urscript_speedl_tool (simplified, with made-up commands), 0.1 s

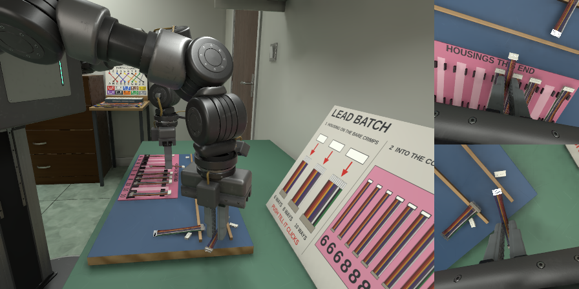R 6 279 400, 3 100 8, 93 0 -36, 9. L -141 278 729, 2 100 -1, 18 -1 -98, 9. Camera 339, 1 28 96, 100 -2 0

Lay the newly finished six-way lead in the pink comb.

right: speedl(in_tool([0.001, -0.014, -0.003, 0.01, -0.06, 0.01]), a=5)
right: rq_move(255)
left: speedl(in_tool([-0.049, -0.258, 0.005, -0.01, 0.01, 0.10]), a=5)
left: rq_move(254)
